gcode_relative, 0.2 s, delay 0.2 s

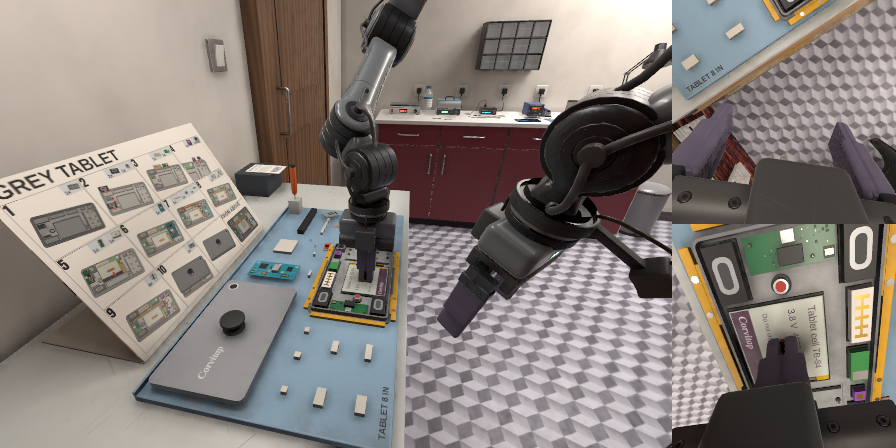R 238 22 30, 0 1 -100, 99 -13 0, 4. L 110 214 138, 18 -21 -96, -77 -64 0, 94. Base. Camera 254 511 395, 7 -88 -47, -100 -8 -1

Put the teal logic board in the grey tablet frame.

T1 G91 G1 X0.0 Y0.1 Z3.6 A0.0 B0.0 C0.0 S19.2
